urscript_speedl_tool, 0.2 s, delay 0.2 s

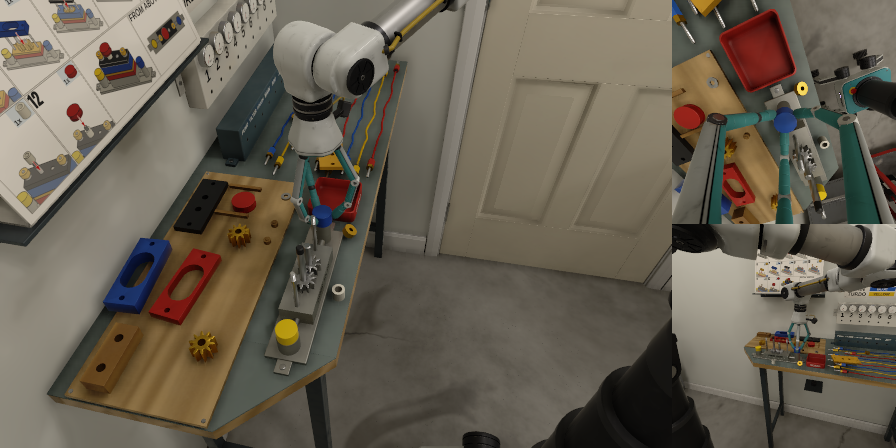R -43 596 605, 1 100 -5, 43 -5 -90, 29, tips 0 -19 198, 19 11 199, -18 12 198. Base. Camera 663, -2 72 69, 100 3 0

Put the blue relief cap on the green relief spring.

speedl(in_tool([0.004, -0.005, 0.003, 0.00, 0.00, 0.00]), a=5)
rq_move(233)
set_thumb([0.000, 0.000, 0.000])
set_index([0.000, 0.000, 0.000])
set_middle([0.000, 0.000, 0.000])
set_base([0.000, 0.000, 0.00])
